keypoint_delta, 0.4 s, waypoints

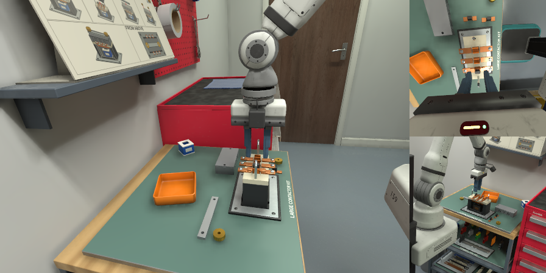R 106 247 455, 1 100 0, 96 -1 -27, 28. Base. Camera 1199, -3 40 92, 100 7 0

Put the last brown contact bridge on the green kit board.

R499526497499499498499500498
